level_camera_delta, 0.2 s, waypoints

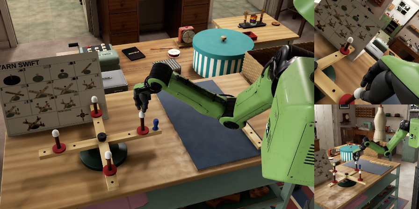R -50 762 986, 0 100 0, -47 0 88, 5, tips 15 36 124, 24 58 125, 7 55 125, -10 40 66. Base. Camera 947, 0 60 80, 100 -1 0

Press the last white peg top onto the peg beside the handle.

R500500500500500500495t500504500i500495500m500496500r500500500 B500500500
